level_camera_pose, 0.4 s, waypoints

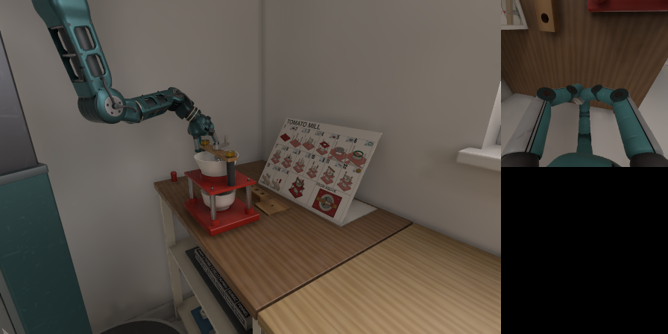R -175 277 987, 12 97 19, -99 13 -6, 6, tips 0 -11 151, 2 1 143, -18 11 154. Base. Camera 420, 0 32 95, 100 1 0
R456569497512597519401513494006t500500500i500500500m500500500 B500500500

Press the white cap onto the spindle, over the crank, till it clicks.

R450581502512597521401514494015t497519489i483497489m538471464
